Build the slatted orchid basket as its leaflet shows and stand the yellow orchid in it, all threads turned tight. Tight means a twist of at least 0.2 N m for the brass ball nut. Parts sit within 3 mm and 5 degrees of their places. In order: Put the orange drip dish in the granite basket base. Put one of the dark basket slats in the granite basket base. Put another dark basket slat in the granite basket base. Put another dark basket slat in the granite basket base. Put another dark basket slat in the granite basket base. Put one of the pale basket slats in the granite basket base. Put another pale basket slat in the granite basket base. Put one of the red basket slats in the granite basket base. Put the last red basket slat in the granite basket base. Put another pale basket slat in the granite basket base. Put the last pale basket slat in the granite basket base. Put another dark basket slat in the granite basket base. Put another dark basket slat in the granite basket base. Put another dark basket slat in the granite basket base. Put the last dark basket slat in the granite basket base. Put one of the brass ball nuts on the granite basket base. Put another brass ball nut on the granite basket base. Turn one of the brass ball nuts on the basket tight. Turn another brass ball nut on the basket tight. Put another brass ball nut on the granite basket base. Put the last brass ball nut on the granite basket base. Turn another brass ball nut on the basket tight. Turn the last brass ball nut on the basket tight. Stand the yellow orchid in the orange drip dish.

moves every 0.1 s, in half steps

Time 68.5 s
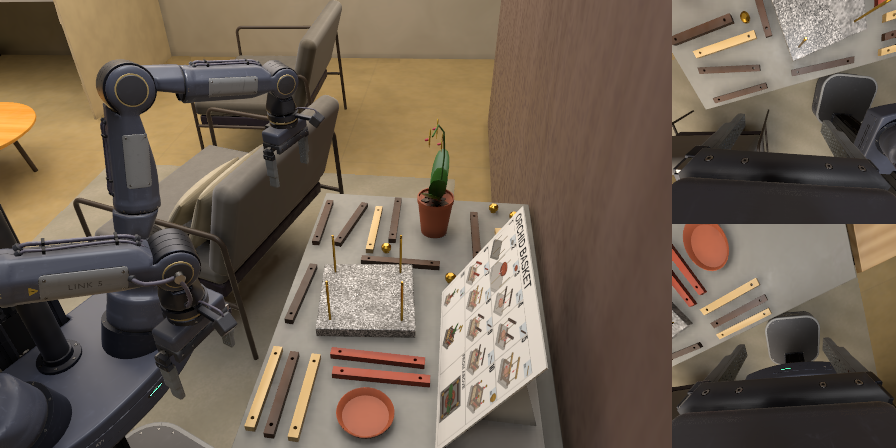C536 R436682395500600500448500414110e368604361 L462672530500600500448500414110e396599491

R498502500 L496500499
R496496499 L498496500
R496484499e498482500 L498484500e500484500
R496468499e498464500 L496468497e498466500
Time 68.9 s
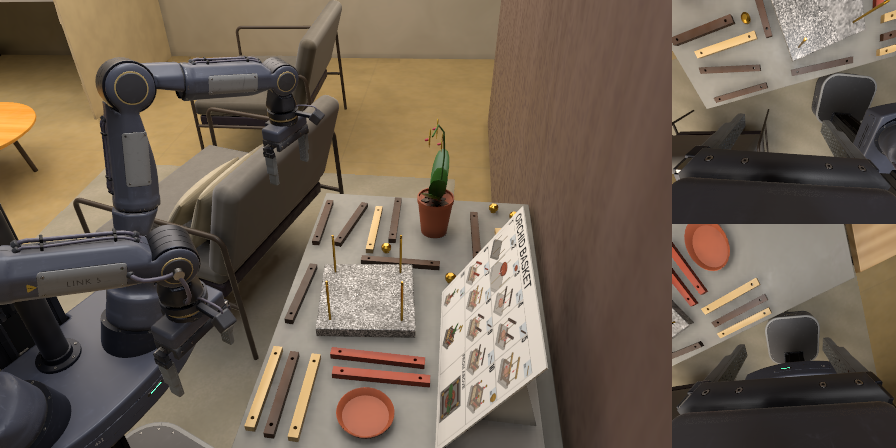C536 R436679395500600500448500414110e368603361 L462670531500600500448500414110e396598491

R498456500e498454500 L496454499e498456500
R498450500e498454502 L496448499e498456500
R498452500e498456502 L498452500e498458500
R498454500e498456500 L498456500e498456500
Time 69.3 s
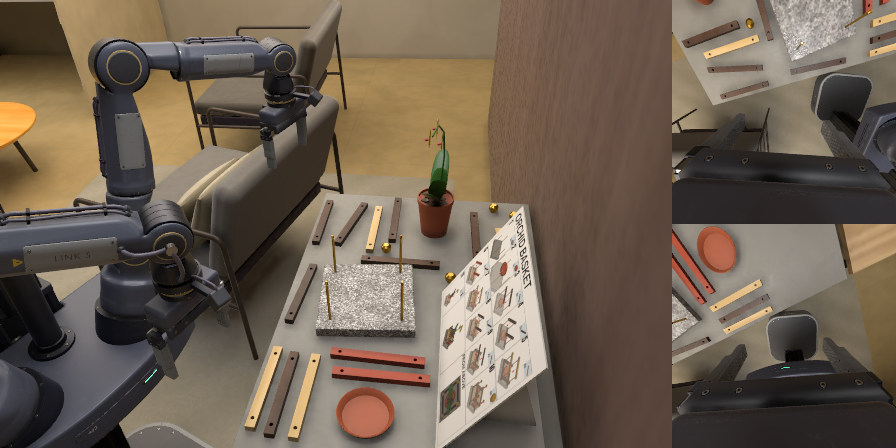C536 R436669395500600500448500414110e368593361 L462659530500600500448500414110e395588491

R496460499e498458500 L496460499e500458500
R496462499e498458500 L496460499e500458500
R498460500e498456500 L498458500e500458500
R498466500e500458500 L498466500e500458500
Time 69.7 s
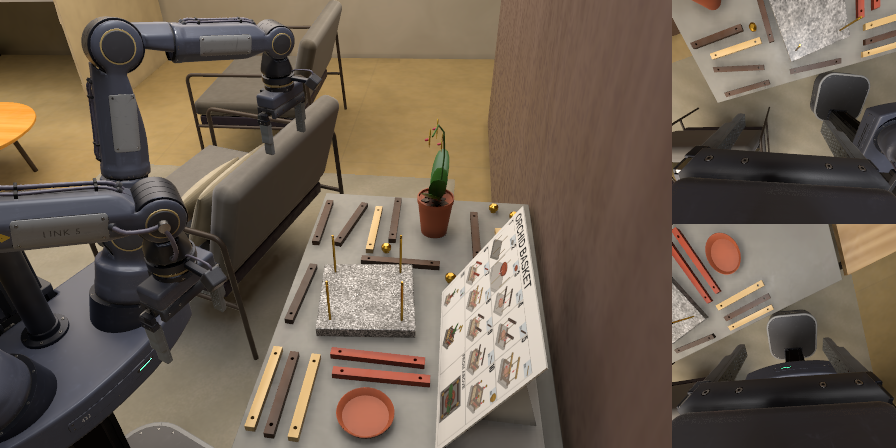C536 R436661395500600500448500414110e368584361 L462651530500600500448500414110e395579491

R498482500e502468500 L496482499e502466500
R496496497
hold
hold
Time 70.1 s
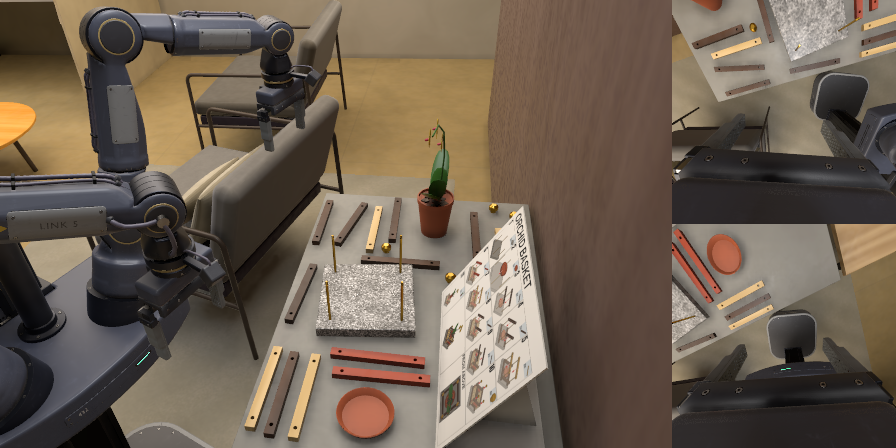C536 R436659395500600500448500414110e368580361 L462649530500600500448500414110e396575491

L498498500
hold
R496502499500500500460 L497504493500500500460
R496506497500500500460 L499510484500500500460
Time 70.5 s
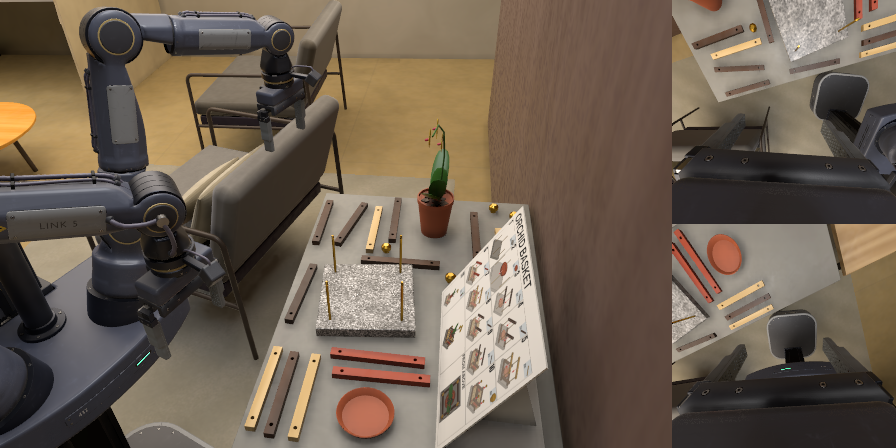C536 R436659395500600500448500414110e368580361 L462649530500600500448500414110e396575491

R497514493500504500460 L502520466502506498460
R498524487500510500500 L504532444505514497460
R497532483500516498460 L508546422507522495460
R495540481500522498460 L511554408507526493460
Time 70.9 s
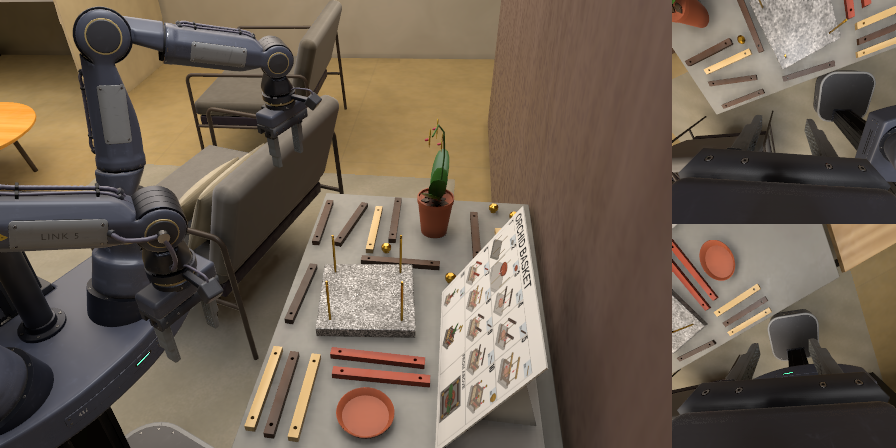C536 R436664392500600500441500419066e369581361 L464657516502600504439504421054e392575491

R494550477500528500464 L513562397508530491460
R495558473500532500500 L513562397508530491469
R495564471500536500500 L514562393508530491500
R496566469500538500500 L513562395508530489500
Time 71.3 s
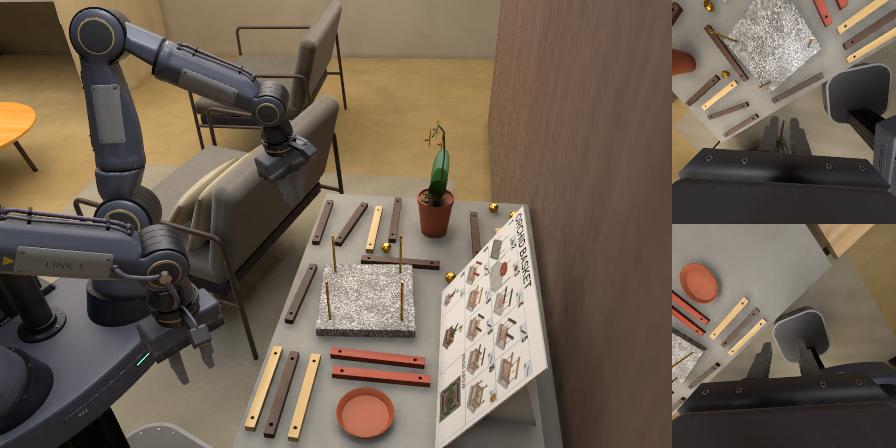C536 R435677387499600500423500436034e371582360 L467670494510599509423513437016e392575492

R496566467500536498500 L513562395508530489500
R496566469500536498500 L515562397506530489500
R496564469500536500500 L515562395504530489500
R496564469500536500500 L515562395504530489500
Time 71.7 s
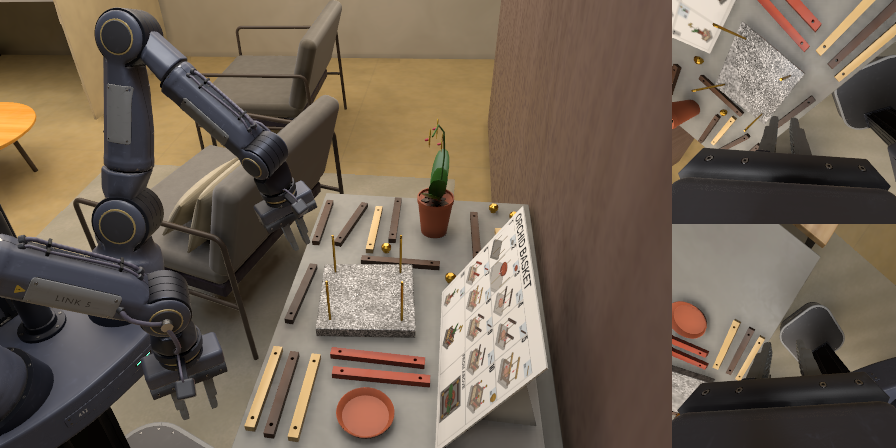C536 R435690380500600500409500459034e376584360 L471683472520598510413522456016e403576493

R496564469500536498500 L514562393504530489500
R496566469500536500500 L514562391504530489500
R497560471500534500500 L516562393502530488500
R497554475500530500500 L516562393502530488500
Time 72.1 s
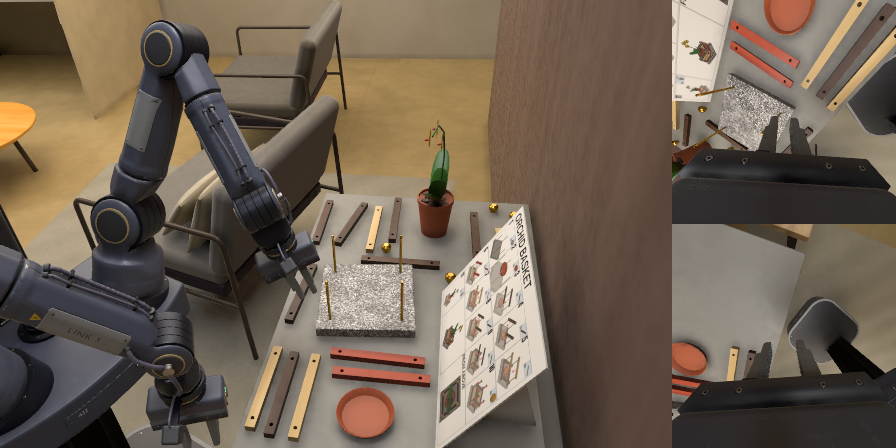C536 R435702374500600500402500481034e382588360 L474695452528596508408529475016e424582487

R494546479500526498500 L514564393502530488500
R495536483500520498500 L515562395500530488500
R498524487498512500500 L517564397500530488500e577550427
R497516493 L519568396501530486500e573560422
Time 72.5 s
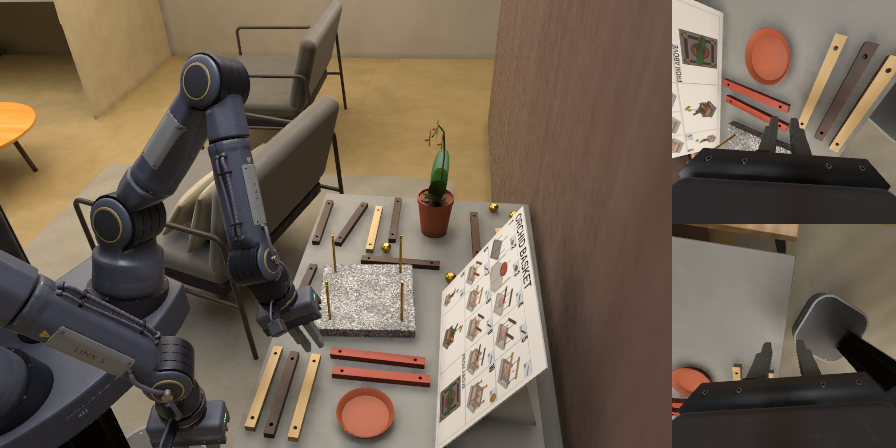C536 R435711370500600500400500497034e386591360 L478710426538592501408538499016e443591471

R498510498 L521568406498528487500
L522564423498526489500
L521552451499516492500
L517538475499508494500
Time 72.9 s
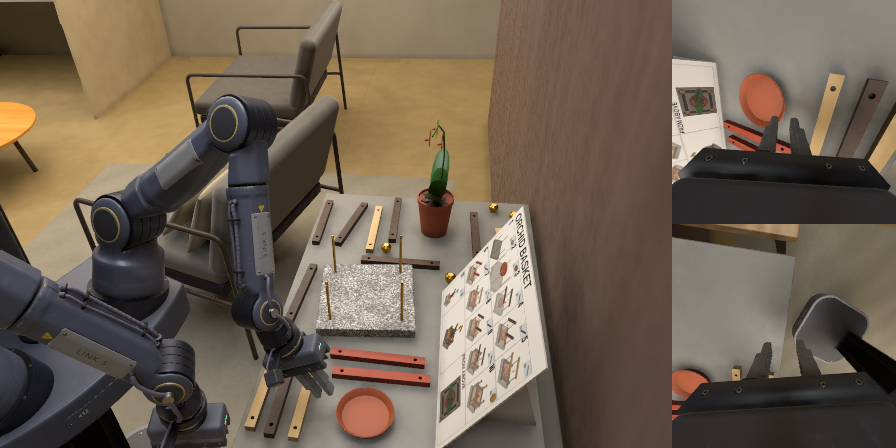C536 R434711370500600500400500497034e387592361 L483723411544590494411544513016e454604457

L510522492
L504508501
hold
hold
hold
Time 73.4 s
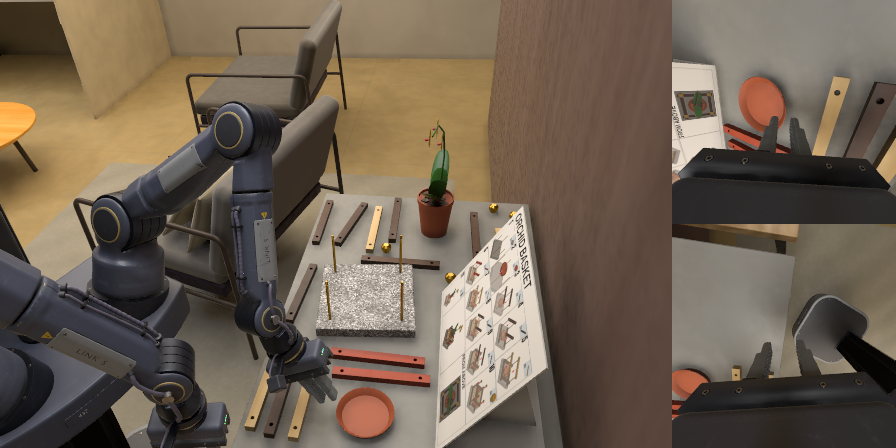C536 R434711370500600500400500497034e387592361 L484725411544589493412545513016e456607456

hold
R498502500
R496502499 L498502502
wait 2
L496502499
hold
L498502500
L502510500
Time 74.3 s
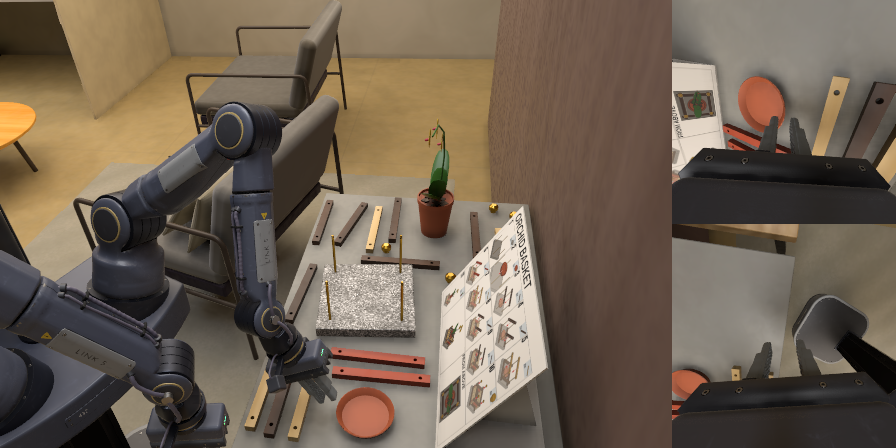C536 R434711370500600500400500497034e387592361 L483725411544589493412545513016e456607456

L506520499500500502500
L511532498
L514538499
L512534500
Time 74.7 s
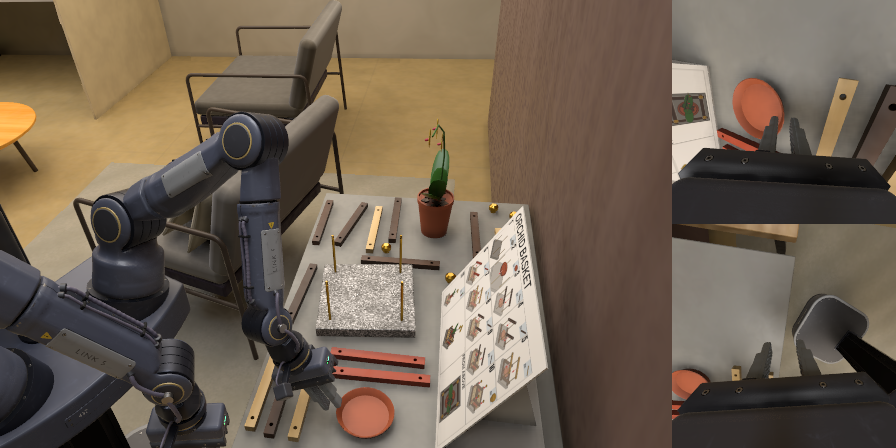C536 R434711370500600500400500497034e387592361 L486731410543590493411544513016e459612454

L510524500500500500484
L504512501
L500506500
hold
